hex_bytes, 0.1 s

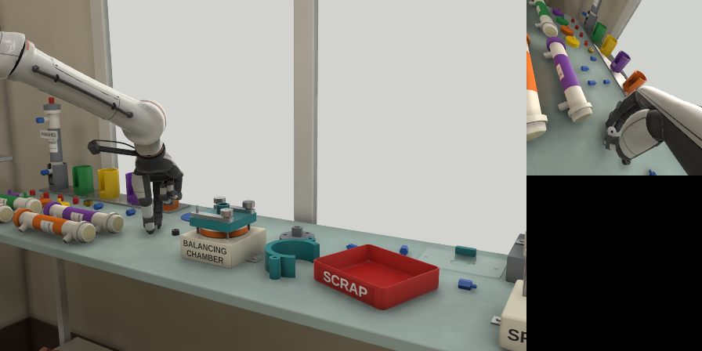R -275 353 1240, 1 100 0, -5 0 100, 16, tips 21 46 176, 34 83 178, 9 85 177, -14 61 79, -31 59 72. Camera 375, 0 19 98, 100 1 0

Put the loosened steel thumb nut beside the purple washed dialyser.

800800800800800800FB17F97C680D807821807800821807800800800800800800
